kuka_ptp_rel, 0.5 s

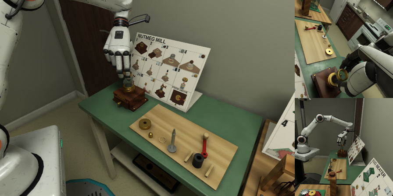R joints -38 35 73 -65 136 107, 517 262 161, 0 -1 -100, -51 -86 1, 37, tips 21 39 176, 34 98 178, 8 96 178, -14 61 80, -31 60 72. Torso joints 453. Base. Camera 330 -362 513, 33 72 -61, 90 -43 -2

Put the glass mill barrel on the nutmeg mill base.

GRIP(50.3)
SET_thumb({thumb_x -0.1, thumb_y -7.7, thumb_z 0.1})
SET_index({index_x 0.3, index_y 4.9, index_z 0.2})
SET_middle({middle_x 1.0, middle_y 6.0, middle_z 0.2})
SET_ring({ring_x 0.2, ring_y -2.3, ring_z 6.4})
SET_little({little_x -0.5, little_y -1.6, little_z 6.7})
